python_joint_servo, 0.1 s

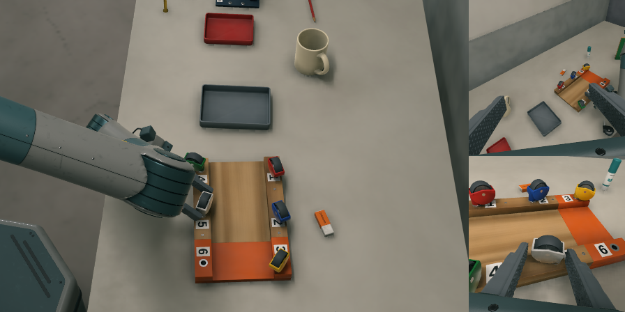R joints 66 45 -122 118 -164 108 148, 513 -420 50, 48 -68 -55, -81 -58 0, 58. L joints 74 28 -41 114 -97 77 9, 604 -12 538, 30 -78 -54, -93 -37 1, 128. Torso joints 834. Camera 52 -1121 1392, 36 46 -81, 81 -58 3
right.servo_j([1.159, 0.786, -2.121, 2.053, -2.855, 1.882, 2.586])
right.gripper.move(0.058)
left.servo_j([1.293, 0.497, -0.707, 1.992, -1.692, 1.344, 0.165])
left.gripper.move(0.128)
torso.move(0.834)

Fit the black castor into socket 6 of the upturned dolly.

right.servo_j([1.172, 0.796, -2.117, 2.075, -2.848, 1.893, 2.578])
